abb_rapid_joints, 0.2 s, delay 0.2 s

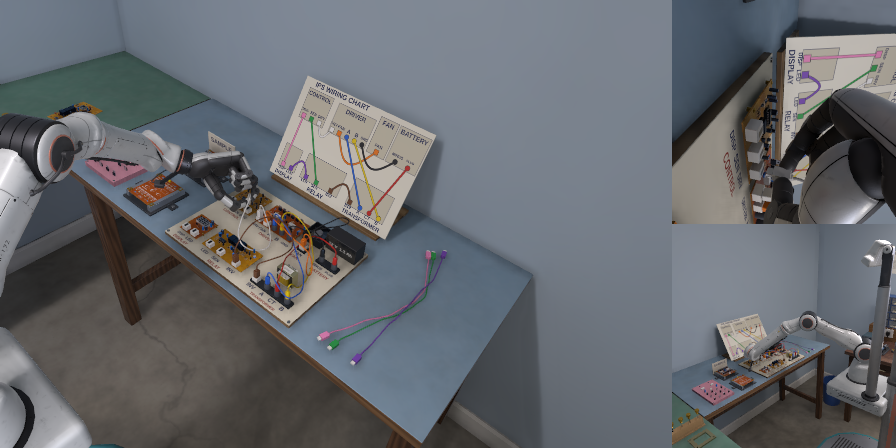R joints -31 57 71 118 -72 -104, 798 156 874, 13 -83 -54, 99 12 6, 0, tips 25 51 153, 26 79 156, 9 64 89, -14 61 79, -31 60 72. Torso joints 502. Base. Camera 114 -591 1719, 62 42 -66, 63 -77 11
MoveAbsJ [-30.8,57.2,71.0,118.4,-72.2,-103.9], vmax, fine, tool0;
g_MoveTo 0.0;
Set_thumb [25.0,51.2,153.4];
Set_index [26.0,79.5,155.7];
Set_middle [9.2,64.3,88.9];
Set_ring [-14.1,60.7,79.3];
Set_little [-31.1,59.7,72.2];
Set_torso [502.3];
Set_base [0.0,0.0,0.0];

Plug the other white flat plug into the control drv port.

MoveAbsJ [-30.7,57.3,71.3,118.1,-72.1,-103.4], vmax, fine, tool0;
Set_thumb [26.4,61.8,147.9];
Set_index [27.9,69.2,150.1];
Set_middle [9.2,63.7,89.5];
Set_ring [-14.5,60.7,79.5];
Set_little [-30.4,59.4,72.5];
Set_base [-0.2,0.1,0.0];
